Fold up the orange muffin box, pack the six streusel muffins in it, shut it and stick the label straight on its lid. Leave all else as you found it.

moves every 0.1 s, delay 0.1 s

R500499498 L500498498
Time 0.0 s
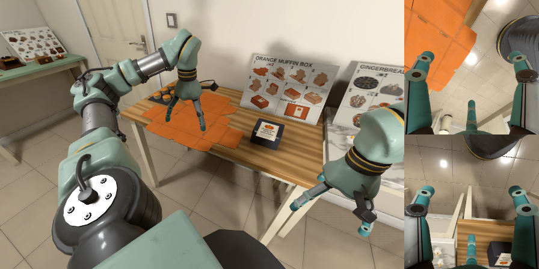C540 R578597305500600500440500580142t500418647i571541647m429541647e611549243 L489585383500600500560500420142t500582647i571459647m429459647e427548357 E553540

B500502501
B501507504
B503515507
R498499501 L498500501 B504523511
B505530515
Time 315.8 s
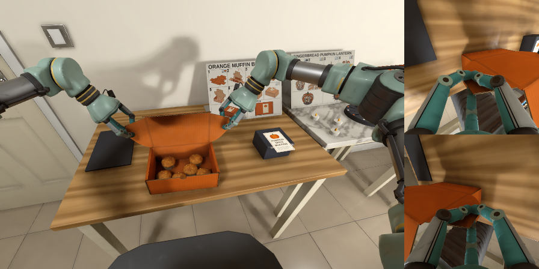C540 R522587375451587494581543461000t500492646i506502646m492505647e594534322 L440587364549587508568456559000t500505646i506496646m490494646e384540294 E492540

R501498499
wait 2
R502498496500506500500 L501498495499495500500
R502498493500511500500 L501498492499489500500
R502498489500516499500 L502498490499485501500
R501497488500518499500 L502498488499483501500t500487493i486508491m515509491
R501498487499518499500 L503498488499482501500t500486492i484509489m516510490
R500498488499518499500i482494488m521486485 L503499489499482501500t500488493i486508490m514509491
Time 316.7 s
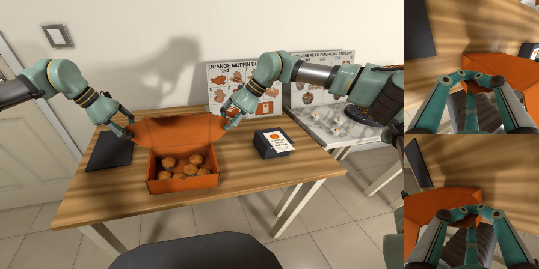C540 R522587373451587501574543449000t500492646i506502646m492505647e600533319 L440587362547587514558457569000t500505646i506496646m491494646e380539289 E492540

R499499489498518499500 L504499490498482501500t500489494i488507492m512508493
R498498489498518499500m520486485 L504499490498482500500
R498498489498518499500i481494488 L505499489497483500500
R497498488498517499500e503492496 L506499489497483500500t500488493i485508490m513510491
R496498488497517499500m519485485e501491497 L507499490497483500500t500486492i483509489m515511490
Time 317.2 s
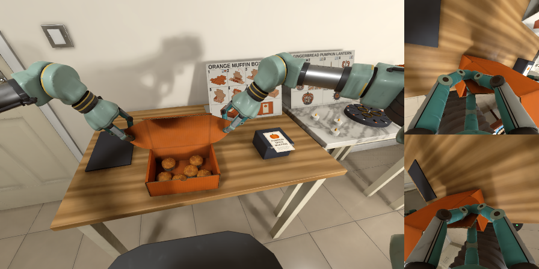C540 R522587369454588511560540431000t500493646i507502646m493505647e603531316 L441587359542588523540460582000t500505646i507496646m492493646e377539286 E492540

R495498489497517500500i480495488 L508499490497483499500t500485491i482510487m517512488
R494498489496517500500 L509499491497483499500
R494499489496517501500 L509499491497483498500
R493498490496517501500m518484486 L509499492496483498500e502495501
R493499490496517501500 L509499492496484498500m516513489
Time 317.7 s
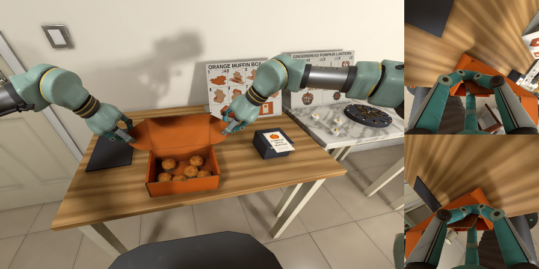C540 R521587366457589517545537419000t500493646i507502646m493505647e604529315 L442587356537589528522463590000t500504646i507496646m492493645e376538285 E492540

R493498490496516501500 L510499493496484498500
R493499491496516502500 L510499493496484497500
R493499491496516502500 L510499493496484497500
R492499492495516502500 L510500494496484496500
R492499492495516503500 L510500494496484496500
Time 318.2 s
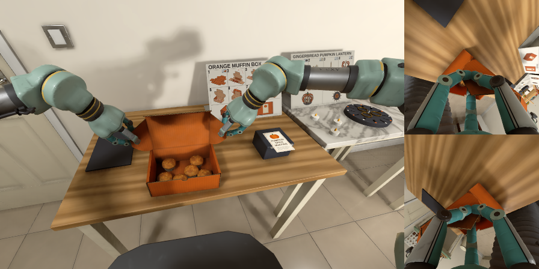C540 R519587363460589521525533409000t500493646i506502646m492505647e604527315 L445587354533589531500467594000t500505646i506496646m491493646e377536285 E492540

R492499492495515504500i482491488 L511500495496484495500
R492500492495515504500 L511500495496485495500
R492500493495515504500 L511500496496485494500
R491500493495515505500 L511501496497485494500
R491500494495515506500e496500503 L510501497497485493500m517513488
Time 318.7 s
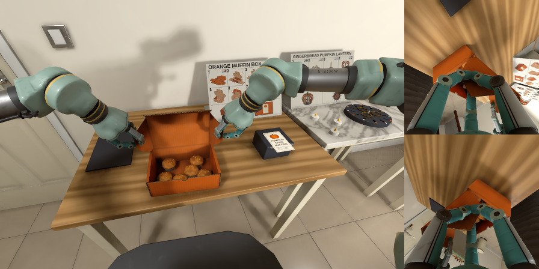C540 R516587361461589524501527404000t500493646i506501646m491504647e602527316 L449587352532589534476473593000t500505646i506496646m491493646e377537286 E492540

R491500494495515506500 L510501497497485493500
R491500494495515506500 L510501497497485493500
R490501495496515507500i482492488m520486485 L510501498498485492500
R490501495496515508500 L511501498498485492500
R490501495496515508500m522488485 L511501499498485491500
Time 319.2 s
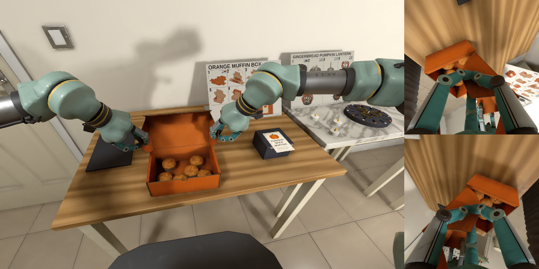C540 R513587359459587528479520404000t500493646i506501646m491505648e602527316 L452587351533587538455479587000t500505646i507497646m490493647e377539286 E492540

R491502495497514508500 L511502498499486491500m519512487
R493505491499511508500 L510506494502489492500
R495510487503507508500 L509510489505493493500
R497514484506503508500 L507514485508498495500
R499517482509499507500 L506517484510501496500
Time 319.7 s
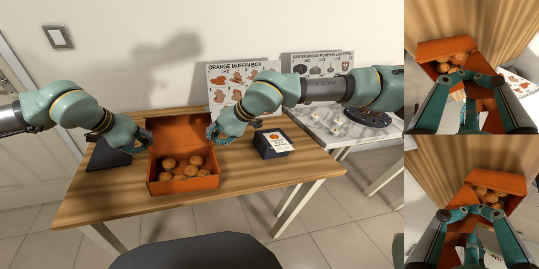C540 R511589357455583534462517409001t500493646i506501646m491506649e604531316 L455589350534582545439483577001t500504646i506496646m489492647e375543285 E492540

R500518483510496506500 L505519484511504497500
R500519484511495504500 L504520485512505498500
R501519487511494503500m523486483 L503520487511506500500
R501519488511493501500 L502520489511507502500e493517491
R501519490510492500500e506517498 L501520491509508503500e493514493
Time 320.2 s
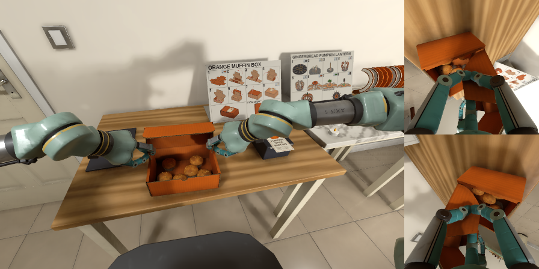C540 R511595352449574544463527411001t500493645i506502645m490507649e610539314 L456595345538574556441473576001t500504646i506496645m489491648e371551280 E492540

R501519492509492498500e505513499 L500519492508508504500
R501514494506493498500 L500515494
L501510496503504502500
R499505498
hold
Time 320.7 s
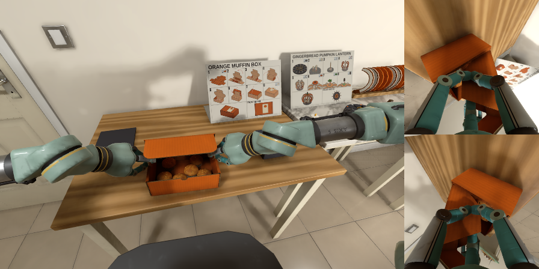C540 R512599350447570547470536412001t500493645i505502645m490508649e611542313 L456599342539570560447464577002t500504646i505495645m488490648e369553278 E492540

hold
hold
R499501497t500508495i488494491m519487486
R500501495499498500500t500489500i507504499m500498495
R501501494499498501500t500473502i527516502m477511498
R501500495499498502500t500462502i532520503m470517498
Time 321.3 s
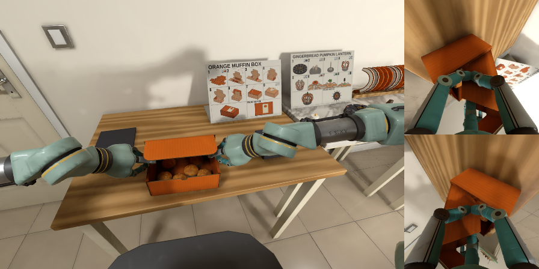C540 R512600348446570546471536411014t500483645i512506645m486508646e612542313 L456600342539570560448464577001t500504646i505496645m488491648e369553277 E492540

R501499494499499502500t500465501i533520502m471517500
R502500492498499503500t500479499i521513500m484510499
R503502487495499504500t500494499i520513500
R504502482491499506500t500501500i519514500m498501500
R505501479488499507500i519516500
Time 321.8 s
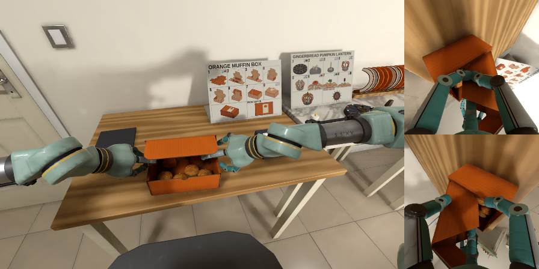C540 R512599345442570543471531410079t500451646i540522646m458524646e615543311 L456600342540570560448464577001t500504646i506496645m489492648e369553278 E492540

R508498480487499507500i508507500
R514495484484499504500i497498501e516490484
R520492489482498501500i493495501e512480484
R523489495482498497500e508475487
R522486500484498495500
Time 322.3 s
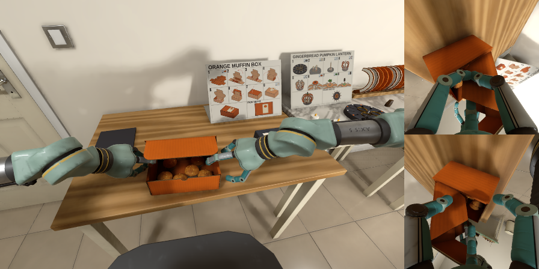C540 R517599339438573529471512405082t500452647i544526646m458524647e619542306 L456600342540570559448464577001t500504646i506496645m489492648e369554278 E492540

R521485502487498493500i498499500
R520484504488497492500
R521480507491489491500
R522475511494479491500
R522471514496469491500
